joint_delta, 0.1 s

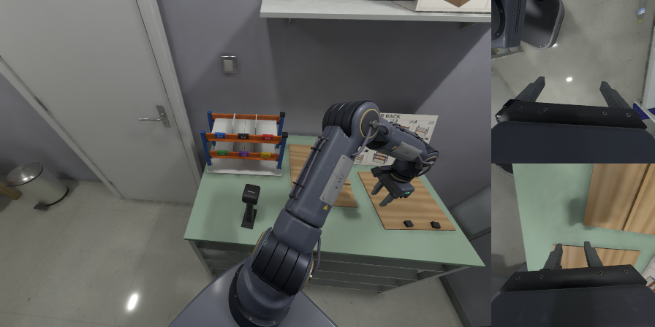R joints 75 34 -48 77 33 65 4, -56 -684 117, -2 6 -100, 79 -61 -6, 42. L joints 43 -29 -22 123 -21 67 -39, 89 440 253, 0 0 -100, -34 94 0, 110. Torso joints 414. Base. Head -45 48. Camera 25 -57 743, 47 -47 -75, -71 -71 0

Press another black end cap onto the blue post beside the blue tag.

R600554528417543523461500 L500500500500500499500500 B500500500 E501500
